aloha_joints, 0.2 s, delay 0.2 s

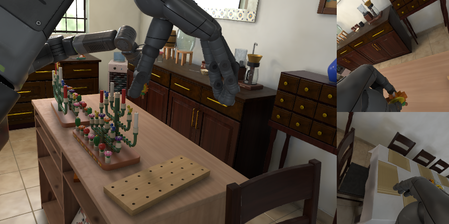R joints 116 54 -62 91 -97 109 -146, 441 -320 534, -1 0 -100, 100 0 -1, 96, tips 15 -12 123, 21 106 124, 4 106 125, -13 107 122, -28 104 102. L joints 111 71 -96 99 63 -93 73, 479 471 325, 1 -1 -100, -65 -76 0, 2, tips 15 -34 124, 17 -56 126, 6 -45 63, -10 -43 56, -22 -42 50. Torso joints 374. Base. Camera 352 -688 637, 19 92 -34, 98 -17 8
[1.945, 1.241, -1.673, 1.730, 1.099, -1.615, 1.278, 0.02, 0.015, -0.034, 0.124, 0.017, -0.056, 0.126, 0.006, -0.045, 0.063, -0.010, -0.043, 0.056, -0.022, -0.042, 0.050, 2.026, 0.944, -1.087, 1.580, -1.685, 1.900, -2.553, 1.00, 0.015, -0.012, 0.123, 0.021, 0.106, 0.124, 0.004, 0.106, 0.125, -0.013, 0.107, 0.122, -0.028, 0.104, 0.102, 0.374, 0.000, 0.000, 0.000]

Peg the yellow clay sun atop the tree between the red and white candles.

[2.033, 1.480, -1.571, 1.721, 1.217, -1.557, 0.748, 0.00, 0.017, -0.045, 0.121, 0.018, -0.044, 0.122, 0.006, -0.045, 0.062, -0.011, -0.043, 0.055, -0.022, -0.041, 0.051, 2.026, 0.944, -1.087, 1.580, -1.685, 1.899, -2.553, 1.00, 0.015, -0.012, 0.123, 0.021, 0.106, 0.124, 0.004, 0.106, 0.125, -0.013, 0.107, 0.122, -0.028, 0.104, 0.102, 0.374, 0.000, 0.000, 0.000]
